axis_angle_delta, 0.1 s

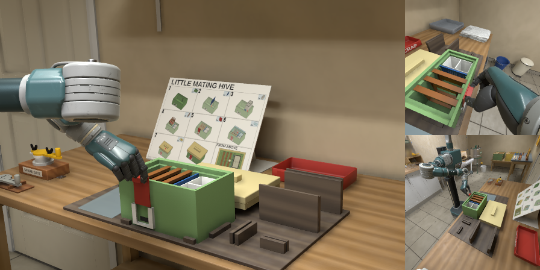R 455 -316 144, 46 0 -89, -1 -100 0, 12, tips 15 29 124, 15 67 125, 7 45 63, -10 43 56, -22 42 51. Base. Camera -405 -1173 553, 77 59 -25, 60 -80 -4

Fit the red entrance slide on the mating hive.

position: 0.0 0.0 -0.6; gripper: 0.0; thumb: 0.1 1.5 -0.4; index: 0.2 -1.5 -0.4; middle: 0.0 0.0 0.0; ring: 0.0 0.0 0.0; little: 0.1 -0.1 0.1
base: 0.0 0.0 0.0
